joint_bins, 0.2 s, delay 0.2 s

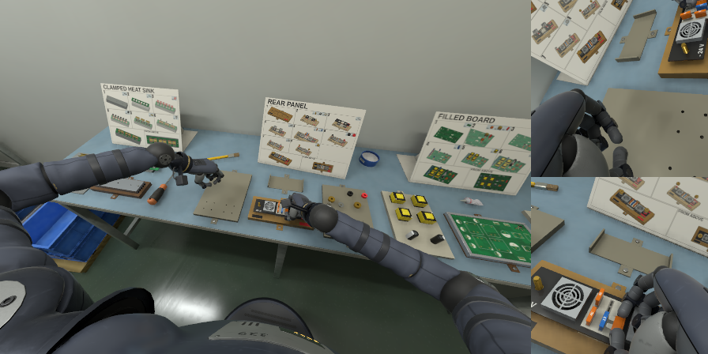R joints 39 31 -71 111 16 -63 83, 476 4 833, -1 40 -91, 100 3 0, 5, tips 18 32 106, 19 61 108, 7 44 70, -10 40 63, -21 39 57. L joints 70 72 -90 106 88 -38 -14, 501 295 893, 0 0 -100, -72 70 0, 0, tips 18 -37 106, 18 -57 108, 7 -43 74, -10 -40 66, -21 -39 59. Torso joints 718. Base. Camera 126 15 1426, 64 13 -76, 19 -98 0

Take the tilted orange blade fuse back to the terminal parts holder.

131 129 130 133 132 123 127 7 128 128 128 128 129 128 128 128 127 128 128 128 128 129 128 128 128 128 128 128 128 128 0 128 128 128 128 128 128 128 128 128 128 128 128 128 128 128 128 128 128 128
